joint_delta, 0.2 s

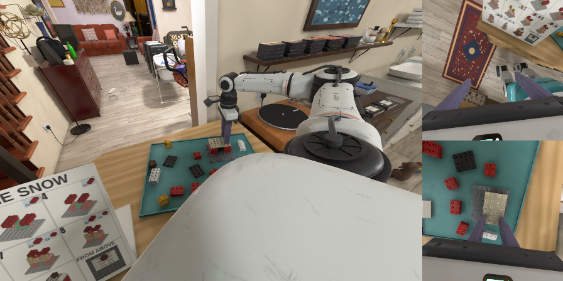R joints 75 96 -85 92 91 -81 -46, 333 -592 77, 0 0 -100, 66 -75 0, 37. L joints -2 128 44 120 -37 99 -129, 269 258 382, 0 0 -100, 0 -100 0, 128. Torso joints 375. Base. Head -60 40. Camera 112 -74 534, 38 -66 -65, -87 -50 0

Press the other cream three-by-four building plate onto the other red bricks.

R493498493499500513501500 L499501500500500500500500 B500500500 E500500
